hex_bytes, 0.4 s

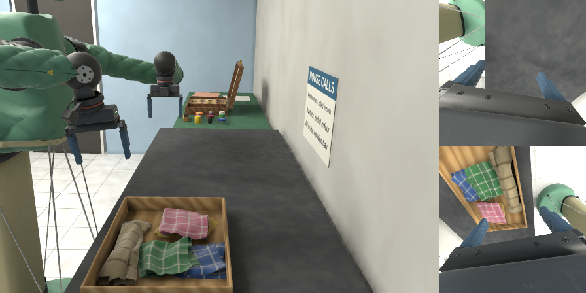R -279 309 914, 13 99 11, -99 14 0, 110. L -213 349 1561, 0 99 -10, 100 0 0, 110. Base. Camera 1431, 1 29 96, 100 -2 0

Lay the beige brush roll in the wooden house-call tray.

done
